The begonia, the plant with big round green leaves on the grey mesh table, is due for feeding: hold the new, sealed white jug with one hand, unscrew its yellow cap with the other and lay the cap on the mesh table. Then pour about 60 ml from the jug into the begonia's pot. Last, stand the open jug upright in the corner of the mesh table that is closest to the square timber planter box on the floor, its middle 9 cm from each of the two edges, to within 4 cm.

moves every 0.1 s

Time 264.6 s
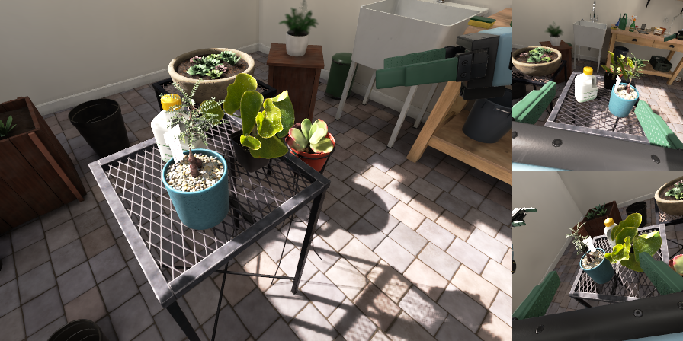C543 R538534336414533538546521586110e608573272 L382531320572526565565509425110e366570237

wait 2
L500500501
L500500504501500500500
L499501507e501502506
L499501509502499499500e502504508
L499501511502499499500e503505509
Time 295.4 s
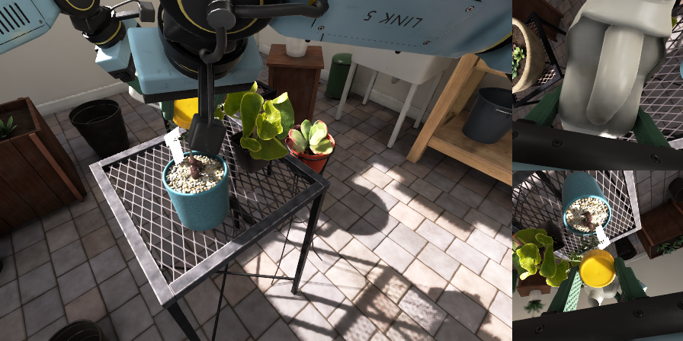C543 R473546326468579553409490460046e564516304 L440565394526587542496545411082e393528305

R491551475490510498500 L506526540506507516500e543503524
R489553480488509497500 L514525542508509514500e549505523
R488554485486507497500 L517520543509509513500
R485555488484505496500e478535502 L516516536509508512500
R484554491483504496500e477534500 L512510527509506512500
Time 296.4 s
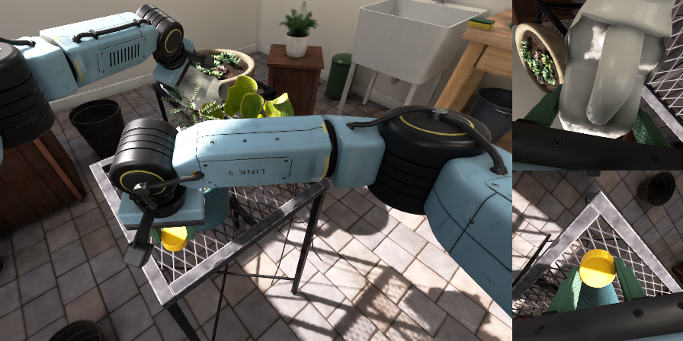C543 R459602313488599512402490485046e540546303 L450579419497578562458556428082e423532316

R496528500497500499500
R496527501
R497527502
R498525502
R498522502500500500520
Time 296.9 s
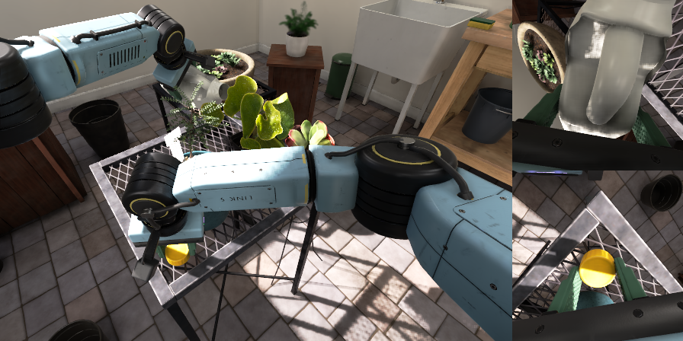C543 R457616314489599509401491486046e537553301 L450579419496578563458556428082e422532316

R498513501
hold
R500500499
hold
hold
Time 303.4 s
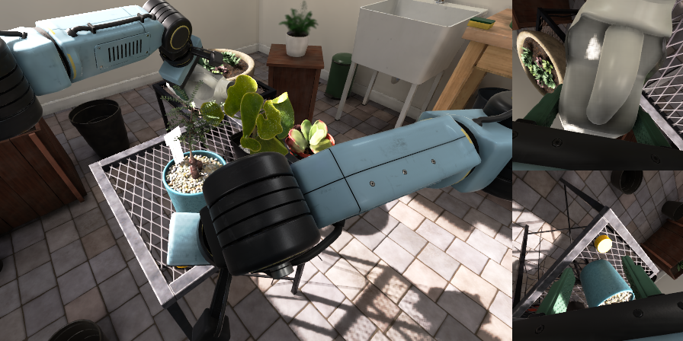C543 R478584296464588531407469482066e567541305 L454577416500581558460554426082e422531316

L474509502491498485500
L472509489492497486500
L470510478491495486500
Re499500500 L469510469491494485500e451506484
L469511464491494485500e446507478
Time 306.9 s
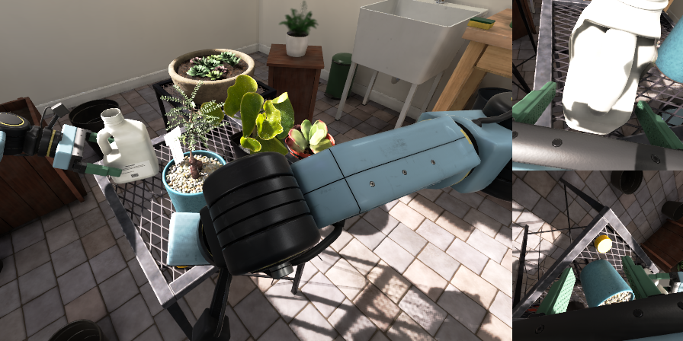C543 R478584296464588531407469482066e567541305 L408608376578556528534500406110e382557291

L473460490
L476453491
L482451494
L487459495500500500500
L491469496
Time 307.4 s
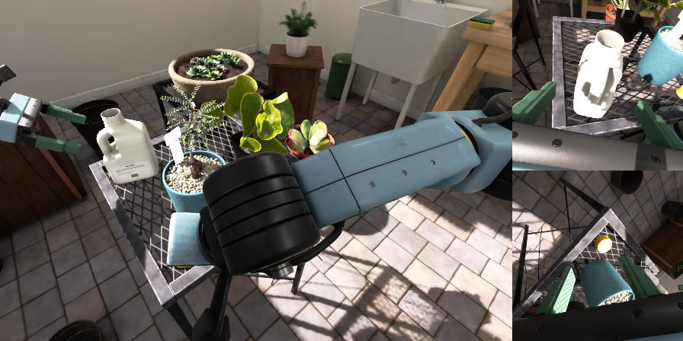C543 R478584296464588531407469482066e567541305 L396585372577557528535500406110e373546285

L495484498
L498495500
hold
hold
hold
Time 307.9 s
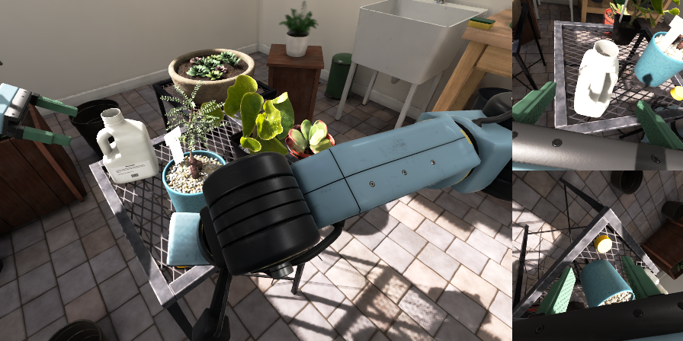C543 R478584296464588531407469482066e567541305 L395580372577557528534500406110e373545284

hold
L500500500
hold
hold
hold
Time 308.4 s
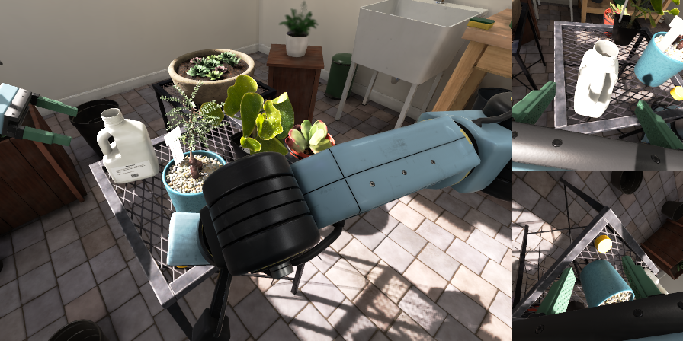C543 R478584296464588531407469482066e567541305 L395580372577557528534500406110e373545284

hold
hold
hold
hold
hold
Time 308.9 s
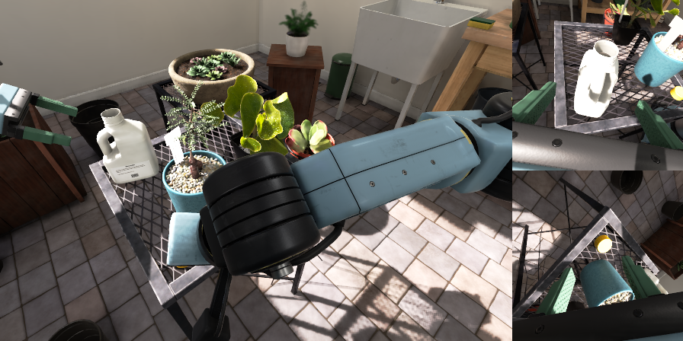C543 R478584296464588531407469482066e567541305 L395580372577557528534500406110e373545284

hold
hold
hold
hold
hold
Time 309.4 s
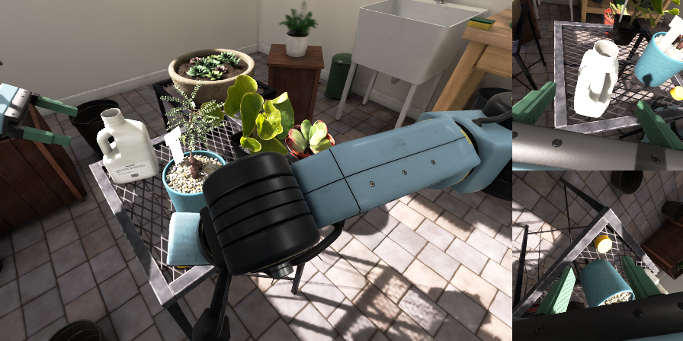C543 R478584296464588531407469482066e567541305 L395580372577557528534500406110e373545284

done
